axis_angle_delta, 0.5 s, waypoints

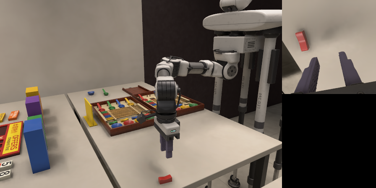R 809 271 80, -1 -1 -100, -16 -99 1, 36. Base. Camera 1161 807 492, -42 -86 -30, -89 45 -4

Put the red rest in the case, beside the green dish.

position: 3.8 4.9 -1.4; rotation: 0.03 -0.58 -0.82 0.8
base: 0.0 0.0 0.0
